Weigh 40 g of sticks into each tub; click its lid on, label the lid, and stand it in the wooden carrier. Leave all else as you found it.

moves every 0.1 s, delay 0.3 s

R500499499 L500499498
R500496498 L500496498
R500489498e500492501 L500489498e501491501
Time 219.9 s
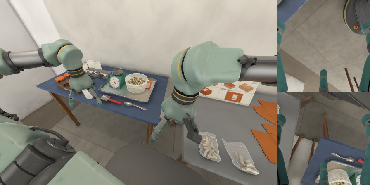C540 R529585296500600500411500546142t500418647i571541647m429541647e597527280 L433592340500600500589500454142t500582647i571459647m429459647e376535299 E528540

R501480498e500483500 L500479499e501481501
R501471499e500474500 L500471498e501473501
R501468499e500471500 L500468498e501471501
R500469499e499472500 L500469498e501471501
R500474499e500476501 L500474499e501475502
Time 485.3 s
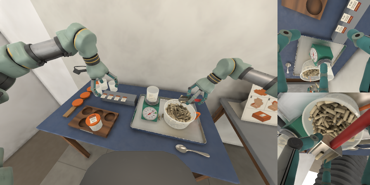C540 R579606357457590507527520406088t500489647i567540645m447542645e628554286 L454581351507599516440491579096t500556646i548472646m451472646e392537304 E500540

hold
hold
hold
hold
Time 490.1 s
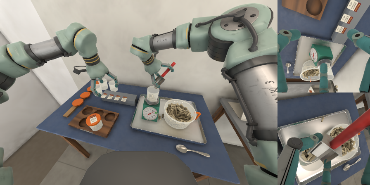C540 R531578376552578535555501416088t500489647i567540645m447542645e555515313 L454581351507598516440492579096t500556646i548472646m451472646e393537304 E500540

hold
hold
hold
R502499498
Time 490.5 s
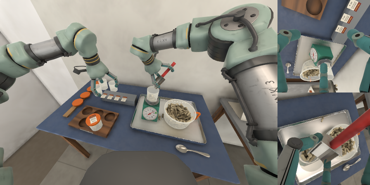C540 R531578376552578535555501416088t500489647i567540645m447542645e555515313 L454581351507599516440491579096t500556646i548472646m451472646e393537304 E500540

hold
hold
hold
hold
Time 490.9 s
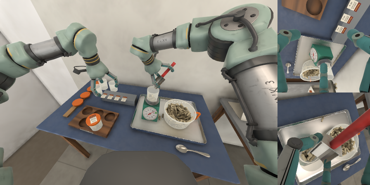C540 R531579376552578535555501416088t500489647i567540645m447542645e555515313 L454581351507598516440491579096t500556646i548472646m451472646e393537304 E500540

hold
hold
hold
hold
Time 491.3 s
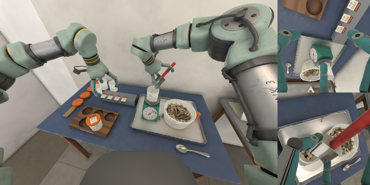C540 R532579376552578535555501416088t500489647i567540645m447542645e555515313 L454581351507598516440491579096t500556646i548472646m451472646e393537304 E500540

hold
hold
hold
hold
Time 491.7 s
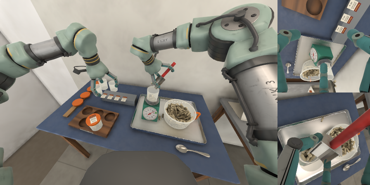C540 R532578376552578535555501416088t500489647i567540645m447542645e555515313 L454581351507598516440491579096t500556646i548472646m451472646e393537304 E500540

hold
hold
hold
hold
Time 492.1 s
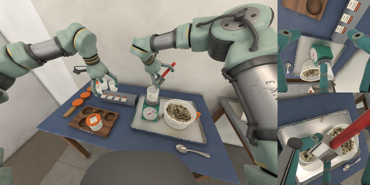C540 R532578376552578535555501416088t500489647i567540645m447542645e555515313 L454581351507598516440491579096t500556646i548472646m451472646e393537304 E500540

hold
hold
hold
hold
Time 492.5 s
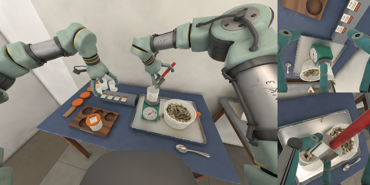C540 R532578376552578535555501416088t500489647i567540645m447542645e555515313 L454581351507598516440491579096t500556646i548472646m451472646e393537304 E500540

hold
hold
hold
hold
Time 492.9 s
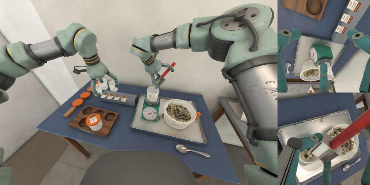C540 R532578376552578535555501416088t500489647i567540645m447542645e555515313 L454581351507598516440491579096t500556646i548472646m451472646e393537304 E500540

hold
hold
hold
hold
